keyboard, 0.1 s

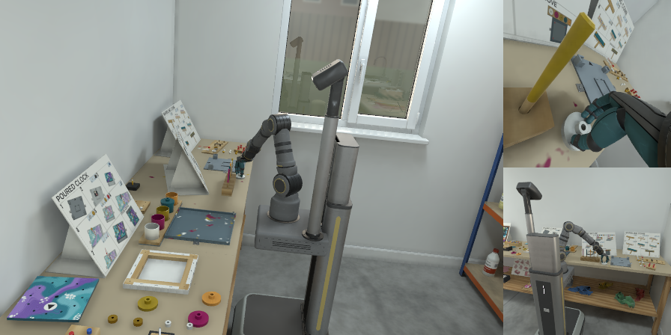R 6 784 2051, 0 100 0, -46 0 89, 31, tips 12 17 105, 18 61 106, 4 60 106. Base. Camera 1625, 3 34 94, 100 -9 0

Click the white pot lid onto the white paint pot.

> x10 thumb 0 2 0 index 0 -3 0 middle 0 -2 0
